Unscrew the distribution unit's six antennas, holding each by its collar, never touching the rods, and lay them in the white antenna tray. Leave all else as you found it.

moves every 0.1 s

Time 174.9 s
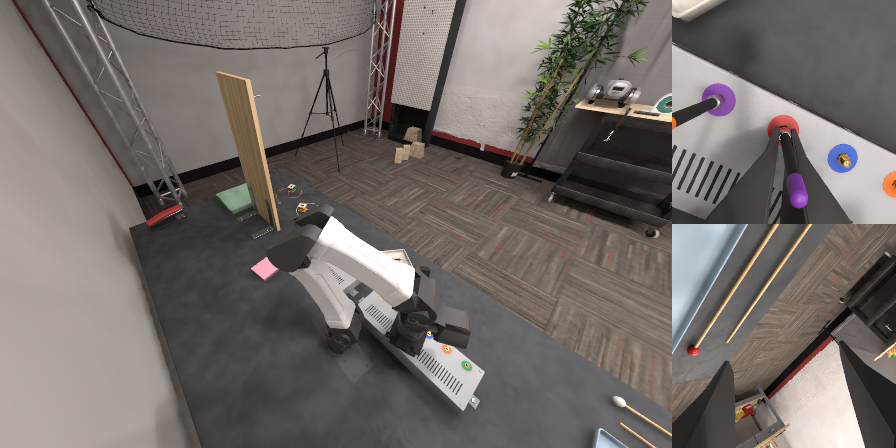C540 R651625243556569545481458588075 L552652335511594532585508447008

L498497503502482498500
L496491505506463495500
L491491503506440495500
L485493501506424496500
L483493499506416496500
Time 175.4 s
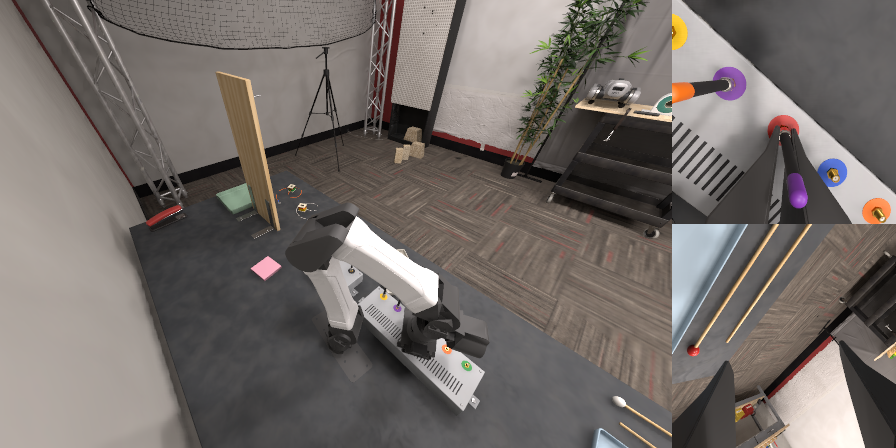C540 R651625243556569545481458588075 L552651335500593537597508479008

L482493495506414496500
L482494492506413498500
L484494490507414499500
L485495488507414500500
L488495486507413501500
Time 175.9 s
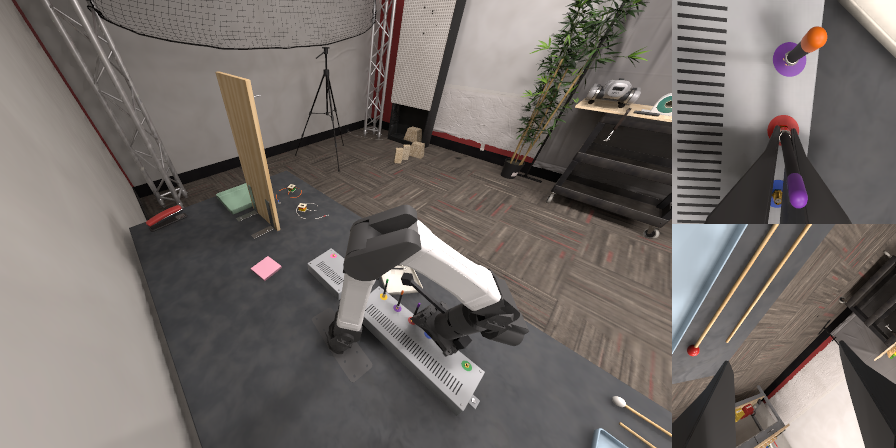C540 R651625243556569545481458588075 L551650335475592531581503558008

L491496484507413501500
L494497483507413502500
L498498483506414500500
L502500483506414498500
L506501484506413497500
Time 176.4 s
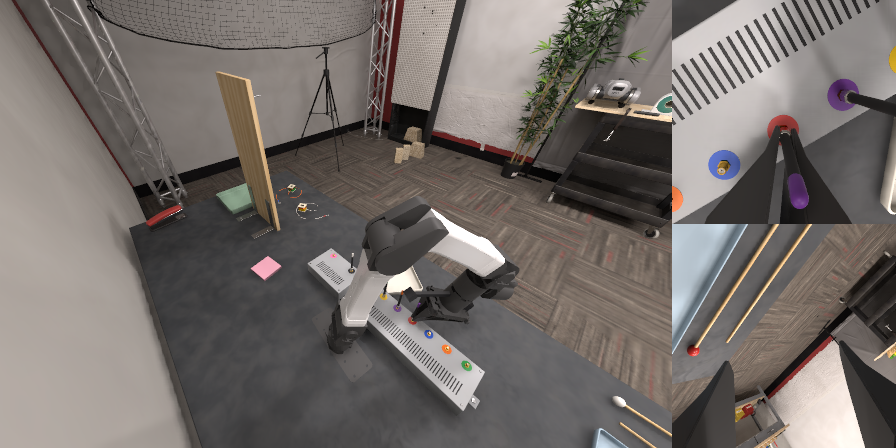C540 R651625243556569545481458588075 L551650333460592501491495599008

L509502484505414497500
L509503487504425497500
L507503490504441496500
L505502493502462497500
L503500495501480498516
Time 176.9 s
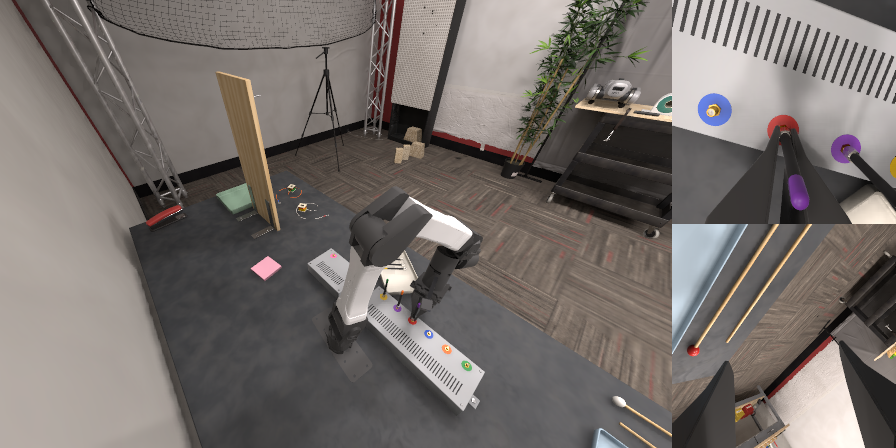C540 R651625243556569545481458588075 L550651332470593478423491563008

L502500496500492498500
hold
hold
L500499498499501498500
L496496501498518501500
L491493505496538504500
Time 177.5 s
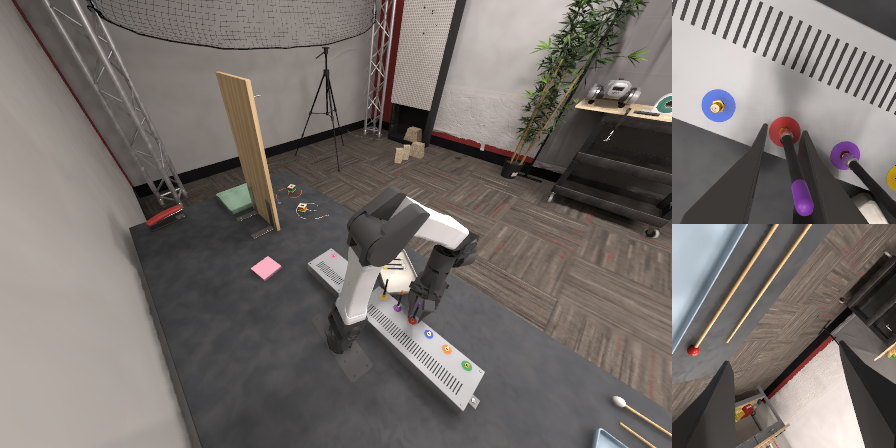C540 R651625243556569545481458588075 L551651331471593476420491560024

L491491509494559505500
L495491514493574506500
L499493517494581504500
L501494518495584501500
L505496518496585501500
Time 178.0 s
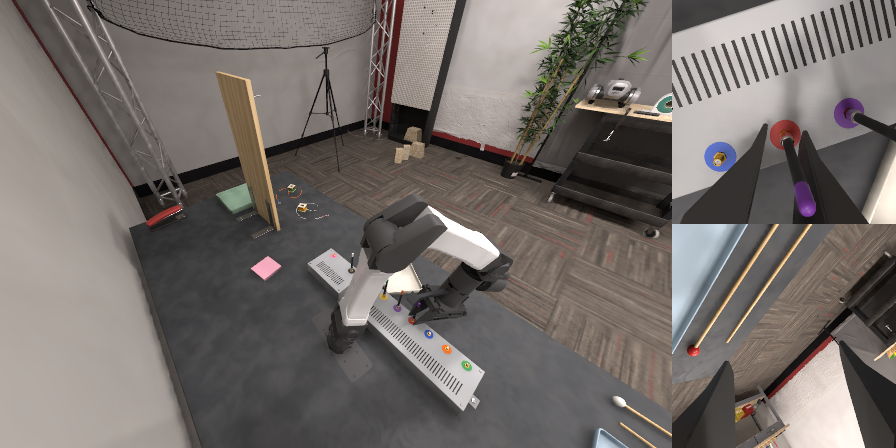C540 R651625243556569545481458588075 L550649333460592501489495599024

L510497517496585501500
L512498515496586501500
L513500514497586502500
L514500511497586502500
L516502509497586503500
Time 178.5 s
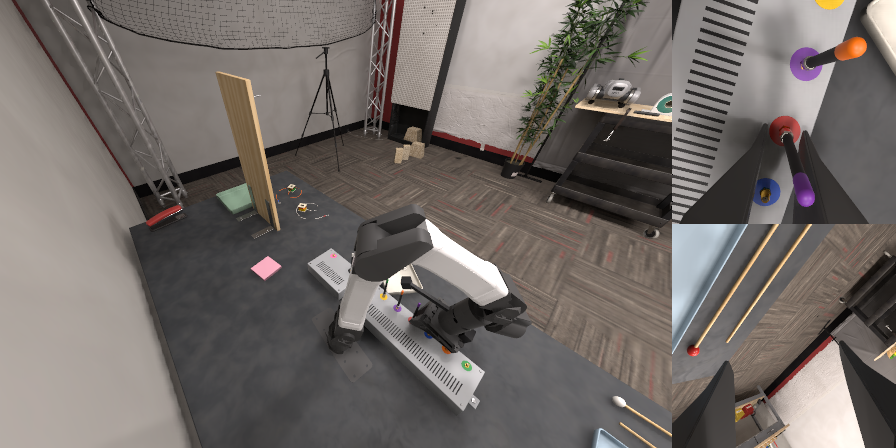C540 R651625243556569545481458588075 L551650334472592529574501567024

L517503506498587504500
L518504504498587505500
L516506500497588506500
L514508497496586506500
L510508496495574505500
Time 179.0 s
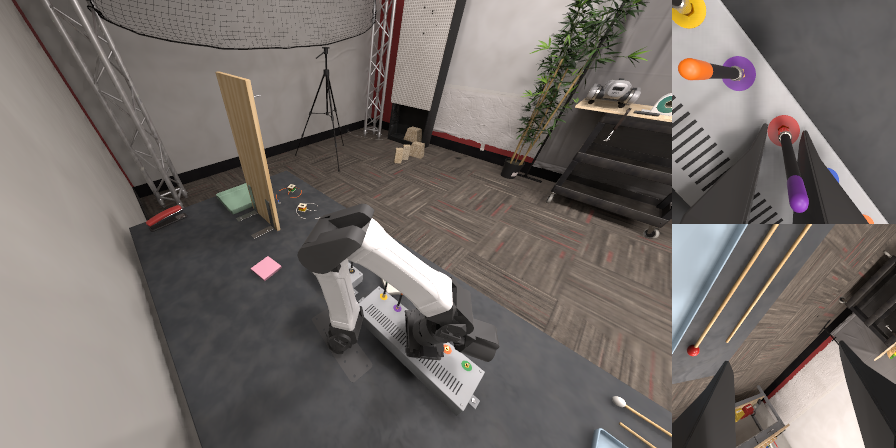C540 R651625243556569545481458588075 L552653335500594535598507480024

L505507497495559504500
L502505499497537503500
L499504500499518502476
L498504500499507502500
hold
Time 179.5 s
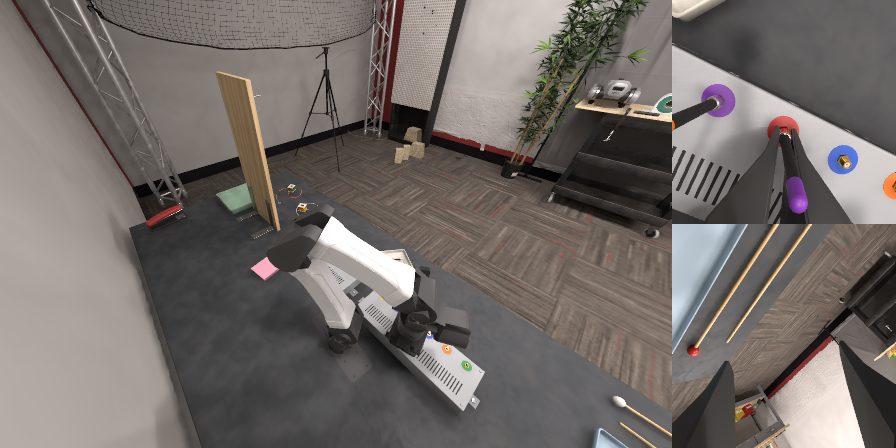C540 R651625243556569545481458588075 L552653335511594532585508447008

hold
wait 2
L497497502503483497500
L496491504506464495500
L491491503506441495500
L485493501506423496500
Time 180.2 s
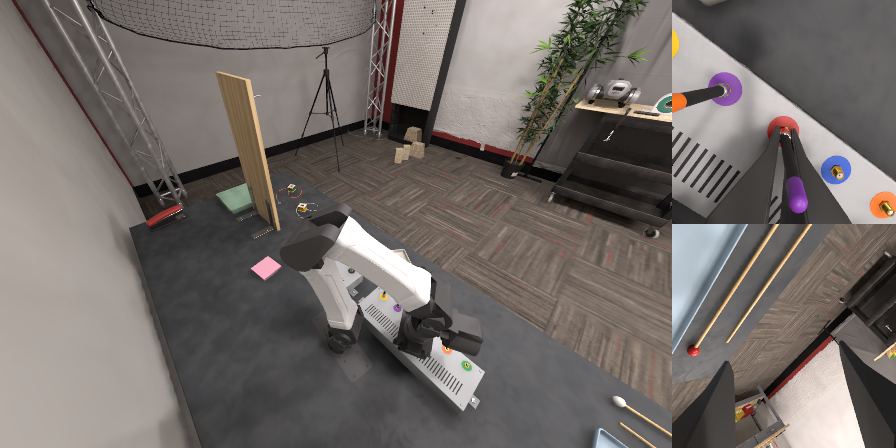C540 R651625243556569545481458588075 L552651335503593536595508471008

L483493498506416496500
L482493494506414497500
L483493491506413498500
L484494489506413499500
L486494487507414499500
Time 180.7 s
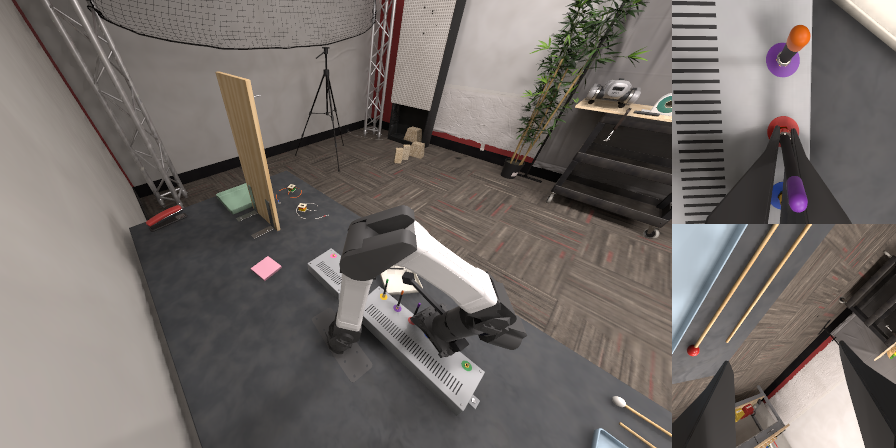C540 R651625243556569545481458588075 L551650335477591533586504551008

L488495485507414500500
L491496484507414501500
L494497483507414501500
L497498482506413500500
L501500483506413498500
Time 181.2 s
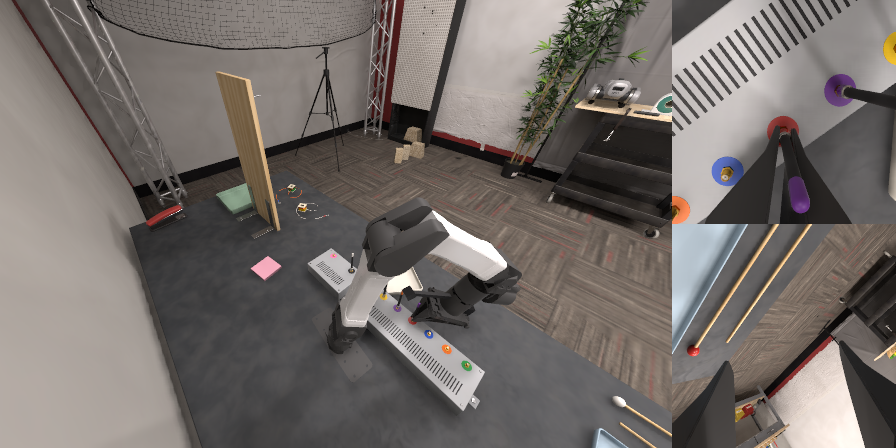C540 R651625243556569545481458588075 L551650333460591507510496599008

L505501483505413497500
L508502484505414497500
L508502487504426497500
L507503490504441496500
L505502493502462497500
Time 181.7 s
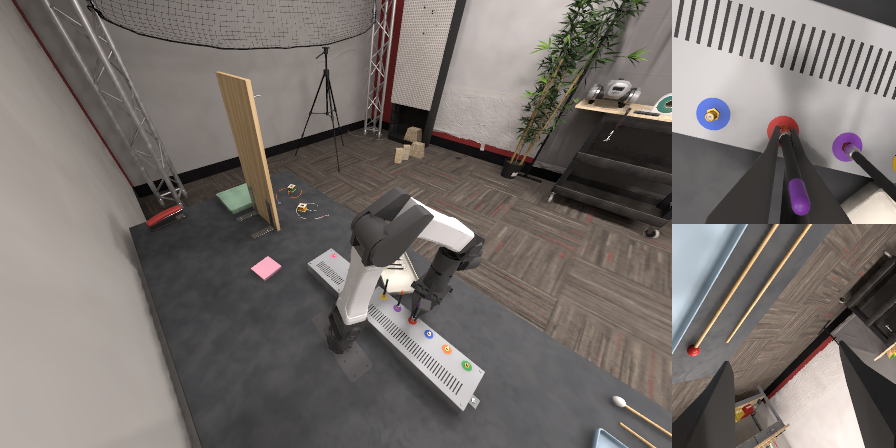C540 R651625243556569545481458588075 L550651332470593479425491566008

L502500495501481498516
L502500496
hold
hold
L500499498499502498500
L496496501498518501500
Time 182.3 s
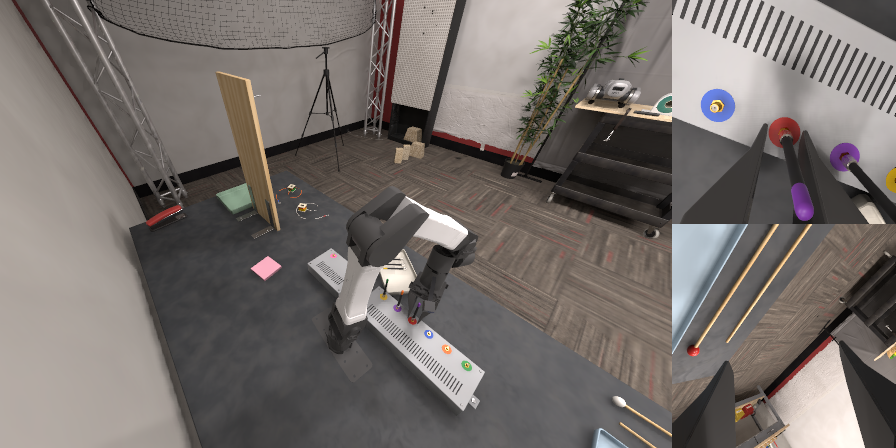C540 R651625243556569545481458588075 L550651331472593477419490558024

L491492505496538504500
L492490509494559506500
L496491513493574506500
L500494516494581503500
L503496517495584501500
